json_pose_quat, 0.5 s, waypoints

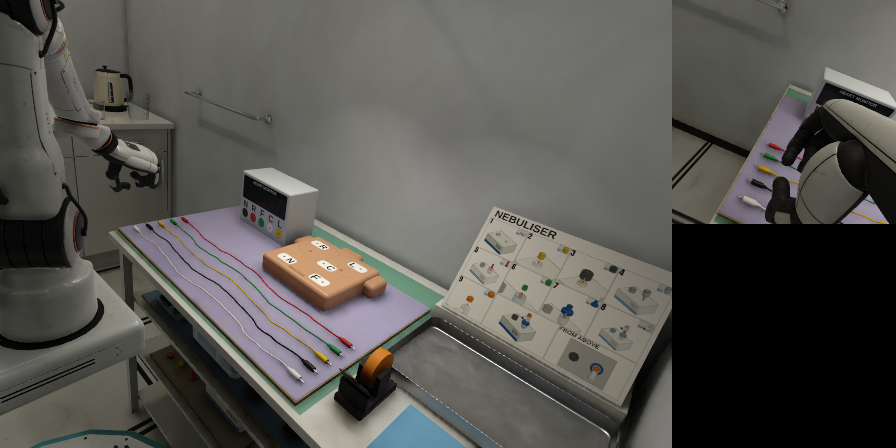R 393 392 967, 11 30 -95, 99 -5 10, 7, tips 25 46 155, 25 87 157, 9 62 105, -14 57 93, -31 55 85. Base. Camera -98 -721 1424, 74 54 -39, 64 -75 16
{"arm": {"position": [0.393, 0.392, 0.967], "rotation": [0.071, -0.708, -0.687, -0.147], "gripper": 0.007, "thumb": [0.025, 0.046, 0.155], "index": [0.025, 0.087, 0.157], "middle": [0.009, 0.062, 0.105], "ring": [-0.014, 0.057, 0.093], "little": [-0.031, 0.055, 0.085]}, "base": [0.000, 0.000, 0.000]}

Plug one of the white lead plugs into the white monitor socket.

{"arm": {"position": [0.393, 0.392, 0.878], "gripper": 0.008, "middle": [0.009, 0.062, 0.106], "ring": [-0.014, 0.058, 0.094], "little": [-0.030, 0.055, 0.084]}}
